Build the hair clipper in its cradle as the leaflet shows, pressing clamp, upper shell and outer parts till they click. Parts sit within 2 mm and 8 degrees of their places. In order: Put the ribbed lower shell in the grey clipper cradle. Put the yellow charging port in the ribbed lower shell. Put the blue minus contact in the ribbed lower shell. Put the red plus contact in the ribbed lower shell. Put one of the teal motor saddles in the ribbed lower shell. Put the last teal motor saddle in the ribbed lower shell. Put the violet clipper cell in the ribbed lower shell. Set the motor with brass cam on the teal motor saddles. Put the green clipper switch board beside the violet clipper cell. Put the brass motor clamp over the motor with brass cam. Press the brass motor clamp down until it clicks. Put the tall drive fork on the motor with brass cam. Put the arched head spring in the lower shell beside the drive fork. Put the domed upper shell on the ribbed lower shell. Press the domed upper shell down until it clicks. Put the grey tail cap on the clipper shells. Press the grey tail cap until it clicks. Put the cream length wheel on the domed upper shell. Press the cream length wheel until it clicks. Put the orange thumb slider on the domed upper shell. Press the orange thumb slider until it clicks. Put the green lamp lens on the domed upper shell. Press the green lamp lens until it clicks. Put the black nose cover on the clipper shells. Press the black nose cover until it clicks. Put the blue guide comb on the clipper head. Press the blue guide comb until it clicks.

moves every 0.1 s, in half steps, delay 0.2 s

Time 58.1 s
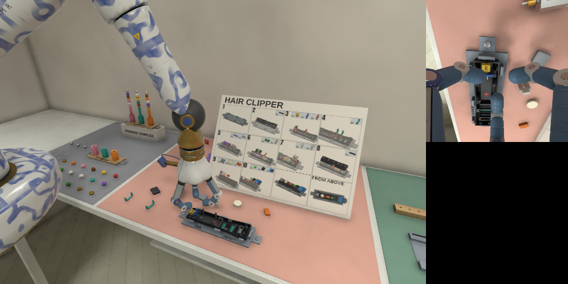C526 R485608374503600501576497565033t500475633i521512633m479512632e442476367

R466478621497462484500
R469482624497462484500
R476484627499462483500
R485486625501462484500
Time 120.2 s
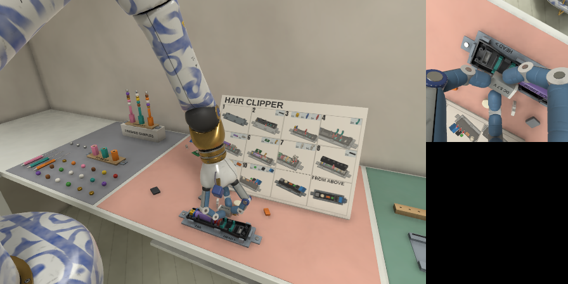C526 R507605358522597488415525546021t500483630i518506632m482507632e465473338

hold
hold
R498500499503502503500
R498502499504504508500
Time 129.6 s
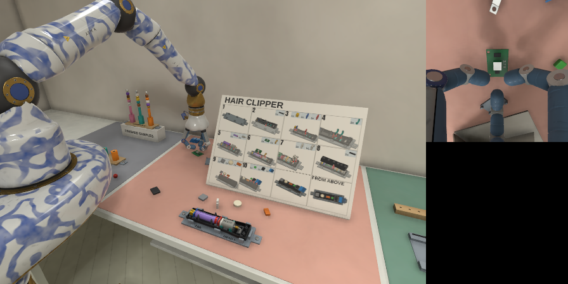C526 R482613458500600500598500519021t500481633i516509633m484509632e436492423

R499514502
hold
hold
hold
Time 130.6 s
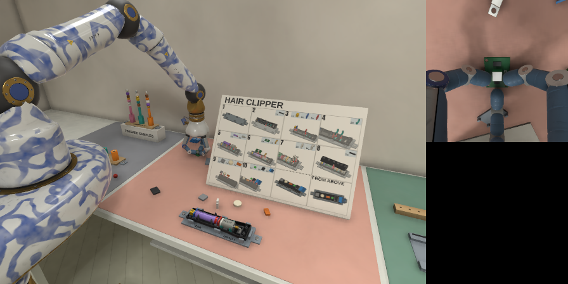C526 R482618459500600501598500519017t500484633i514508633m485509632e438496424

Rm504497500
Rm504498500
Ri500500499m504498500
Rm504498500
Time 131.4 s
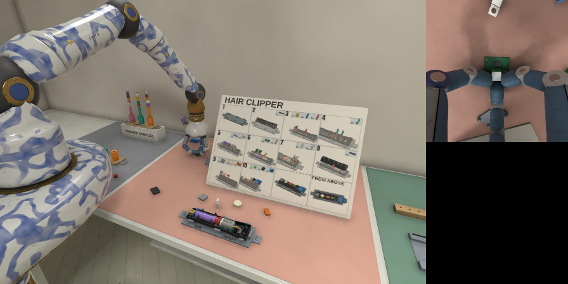C526 R482618459500600501598500519009t500484633i512507633m494503632e438496424

Rt500503498i497497497m502499498
Rm502499498
R500496500t500504498i496496498m503499499
R499488497
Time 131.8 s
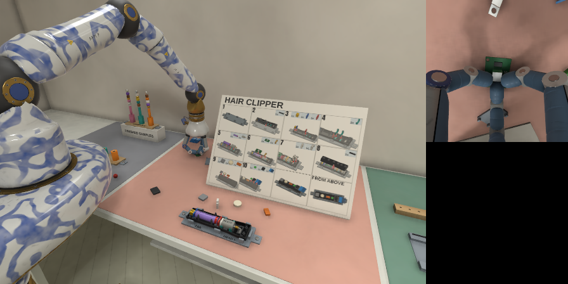C526 R482618459500600501598500519007t500485633i511508633m495503631e438496424

R495474488t500503498i497496498m502499499
R494462473500502500500m500500499
R488458446m499500500
R481460421498502499500i497495497
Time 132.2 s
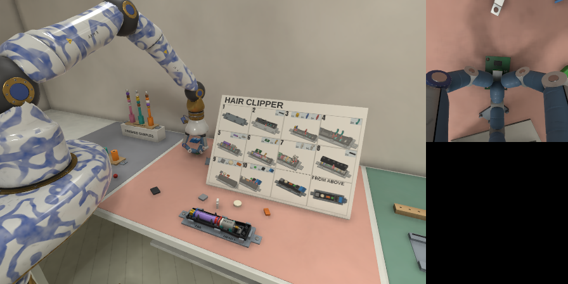C526 R481615458500600501598500519005t500486633i511508633m497502631e437493423

R482464400m500499500
R485470388m501499500
R493478382499496502500
R503486379497492501500m501500499
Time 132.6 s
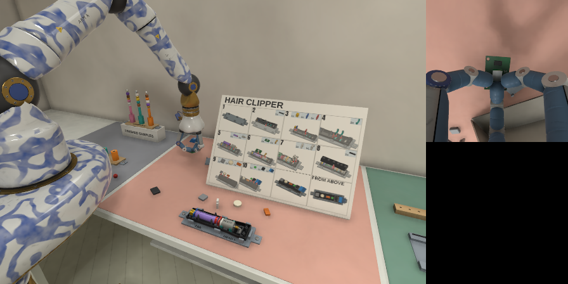C526 R478608445501600501598499518005t500486633i511508633m496502631e436479415

R514492376498486499500i497495496
R522496379498484499500
R528498379497482501500
R534500381497480501500
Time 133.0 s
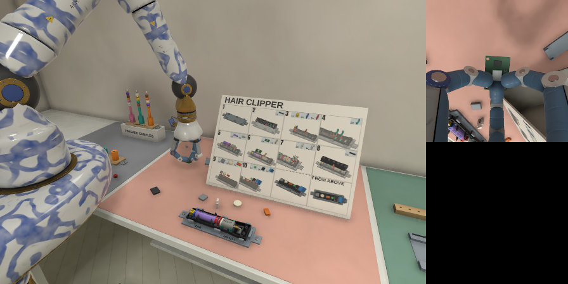C526 R477603420500600501597499522005t500485633i511508633m497501631e443468401

R538504382498476499500
R541504385500476500500
R539504391500478500500t500504498i497494497m500501501
R537504396498478499500
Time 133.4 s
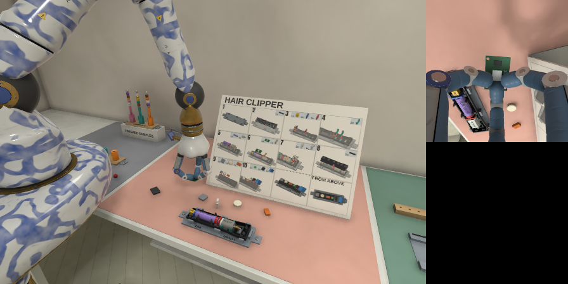C526 R485603391501600501592499538005t500485633i511508633m497501630e455465385

R530508413498482499500
R527512429498486499500m501499499
R517518453498490499500
R507522477
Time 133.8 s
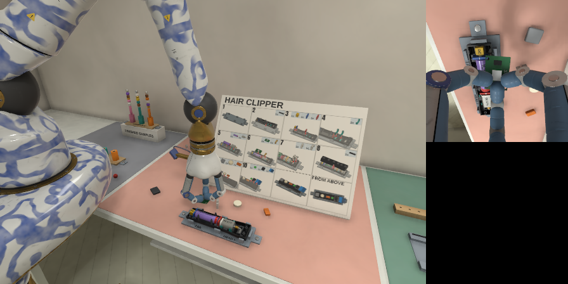C526 R492605370500600501585499553006t500485633i512508633m497502631e463466368

R502514492
hold
R500500500
hold
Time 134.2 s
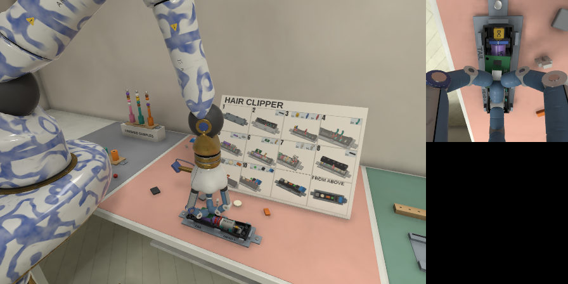C526 R495608363500600500583500556005t500485633i512507633m497501630e467469363

hold
Rm500500501
hold
hold
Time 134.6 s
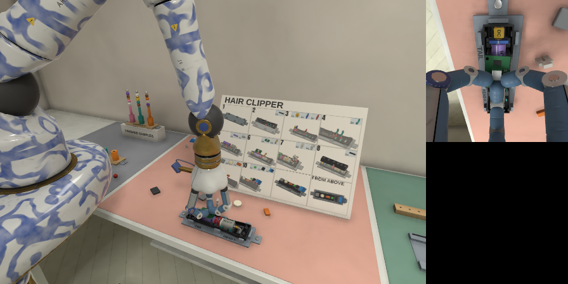C526 R495608363500600500583500556005t500485633i512507633m498501630e467469363

R501502503502492513500e508510502
R503502505505488525500
R505502506505492518500
R500502500502496507500
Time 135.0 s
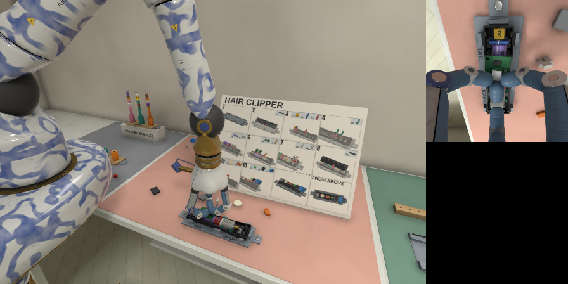C526 R494609363497600501582502558005t500485633i512507633m498501631e468470364

R498502499
R500504500
R502506501
R500506500
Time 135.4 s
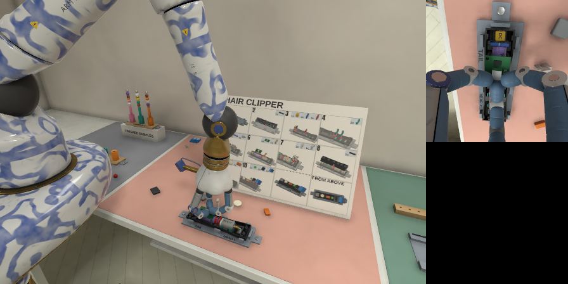C526 R495609364489599502579508561005t500485633i512507633m498501631e470472363

R500504500
hold
hold
Ri496495497m500500499
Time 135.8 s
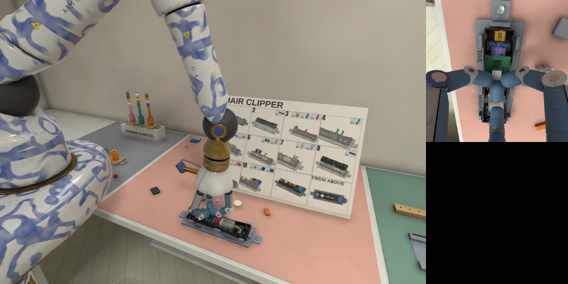C526 R495610364489599502579508561005t500485633i512507633m498501631e471473363

Rt500503498i497496498
Rt500501499i499499499m500500499
Rt500499500i501500500m499500501
Rt500498500i501501500m498501501
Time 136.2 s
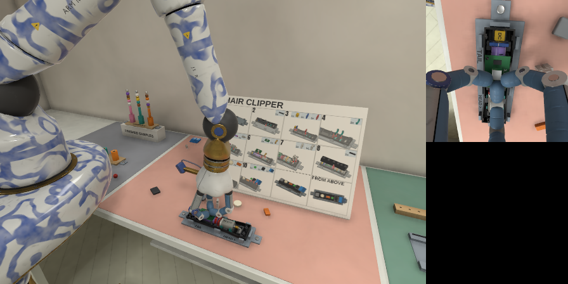C526 R495610364489599502579508561005t500485633i512507633m498501630e471473363

Rt500497500i502501500
Rt500495500i505503500m491506501
Rt500497499m488507501
Rt500500499i502501499
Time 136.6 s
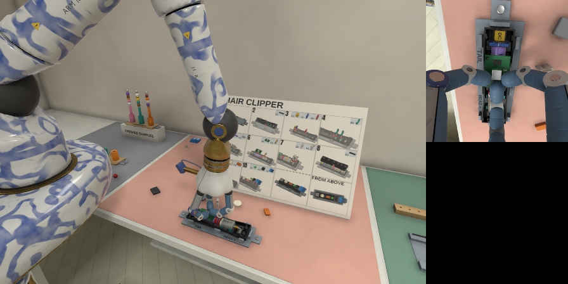C526 R495610364489599502579508561009t500483633i513508633m496502631e471473363

Rm494504501
Ri500499500
R500498500
R500490500
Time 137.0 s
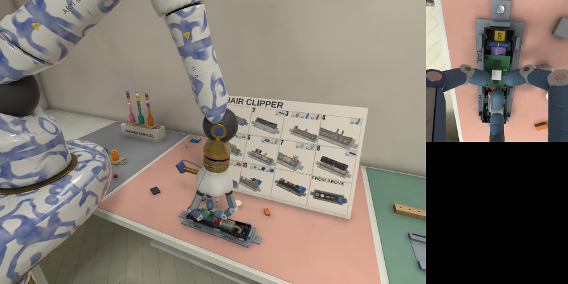C526 R495610364489599502579508561020t500481632i516510632m485509632e471473363

R500482500
R500480500
R500484500
R500492500
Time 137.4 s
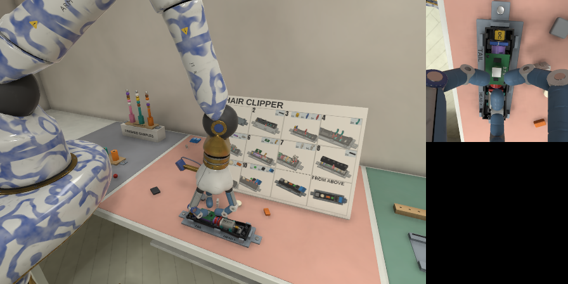C526 R495608364489599502579507561021t500482632i516509633m485509632e469471363

hold
R500498500
hold
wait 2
R486494517497486501500t500494500i504503500m494503500
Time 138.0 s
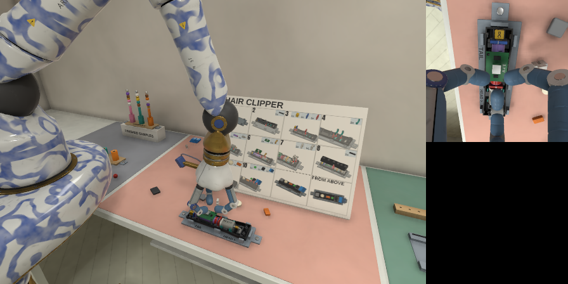C526 R495606364489599502579508561021t500482632i516509633m485509632e468470363

R473486538497470503500t500491500i507504500m492504500
R459482563494454505500
R452482577491442503500
R447482588489434503500
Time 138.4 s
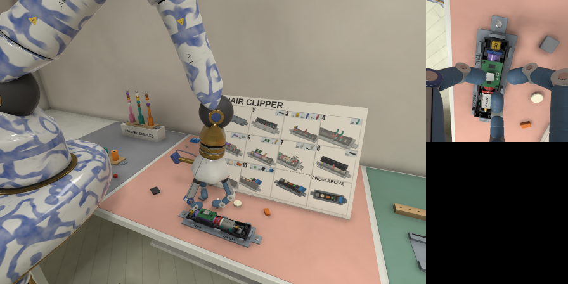C526 R492605367488599500572509569029t500477632i519511633m481511632e466468366

R446484598488428505500
R448486605487424502500
R455488609487426500500
R466492613488428498500
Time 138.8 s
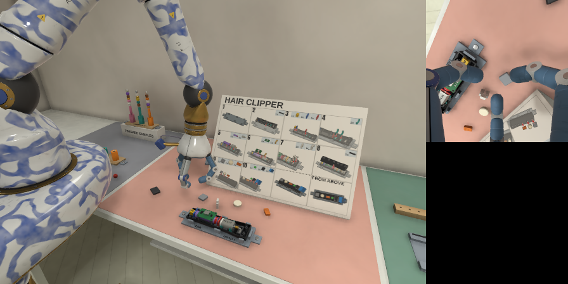C526 R481601385488598486532517593038t500473632i523513633m477513632e456465383

R478496621487428496500
R494502624487432494500
R512506621490436493500e461540569
R531510619492440491500
